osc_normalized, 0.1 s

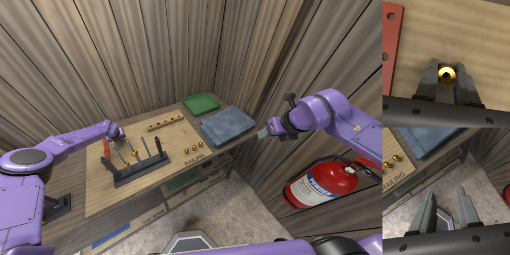R 423 -318 315, 43 0 -90, 0 -100 0, 32. L 697 411 29, 41 18 -90, 40 -92 0, 27. Base. Head -5 46. Camera 131 -7 684, 69 -6 -72, -9 -100 0

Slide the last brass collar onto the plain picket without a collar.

[0.000, 0.000, 0.000, 0.000, 0.000, 0.000, 0.33, -0.015, -0.030, 0.069, 0.000, 0.000, 0.000, 0.97, 0.000, 0.000, 0.000, 0.000, 0.000]
